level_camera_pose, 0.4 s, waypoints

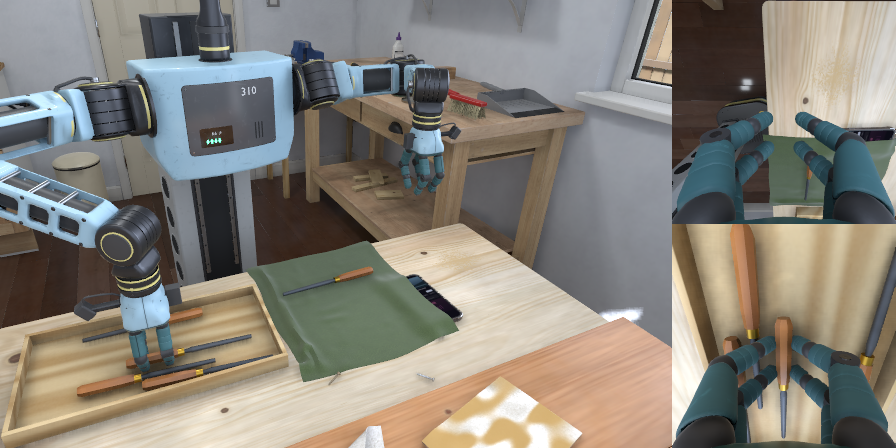R -284 538 562, 0 100 0, -39 0 92, 12, tips 19 -14 131, 19 14 131, -19 13 131, -19 -14 131. L 195 409 969, 0 100 0, 41 0 -91, 22, tips 19 19 131, 19 -19 131, -19 -19 131, -19 19 131. Base. Camera 561, 1 47 88, 100 -1 0
R429635390500600500461500592012t500500500i500500500m500500500r500500500 L549602492500600500541500409022t500500500i500500500m500500500r500500500 B500500500

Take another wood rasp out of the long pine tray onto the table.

R436622395500600500461500592000t500508497i500487494m500487494r500513494 L549602492500600500541500409023
